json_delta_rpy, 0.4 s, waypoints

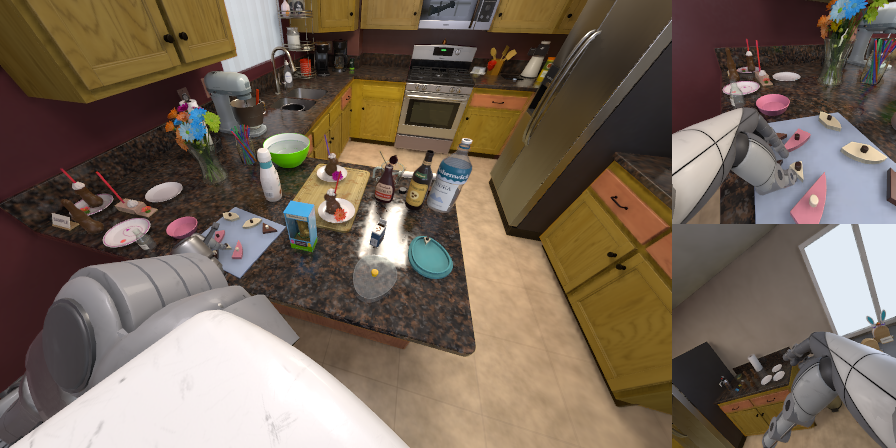R 442 -394 668, 89 20 -42, 27 -95 13, 104, tips 9 -10 133, 25 112 135, 7 113 135, -11 113 131. L 194 727 62, 53 18 -83, 34 -94 0, 10, tips 15 -32 135, 17 -69 136, 7 -47 80, -11 -43 71. Base. Head 43 45. Camera 110 56 701, 51 48 -71, 69 -73 0

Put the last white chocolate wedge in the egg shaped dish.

{"right": {"position": {"x": -0.2, "y": 0.0, "z": 0.1}}, "left": {"position": {"x": 1.6, "y": -0.8, "z": -0.7}, "thumb": {"thumb_x": -0.2, "thumb_y": -0.1, "thumb_z": 0.1}, "index": {"index_x": -0.1, "index_y": 0.1, "index_z": -0.1}, "middle": {"middle_x": -0.1, "middle_y": -0.2, "middle_z": -0.7}, "ring": {"ring_x": 0.0, "ring_y": 0.1, "ring_z": -0.5}}, "base": {"forward": 0.0, "left": -0.1, "turn_left": 0.0}, "head": {"pan": -0.1, "tilt": 0.0}}
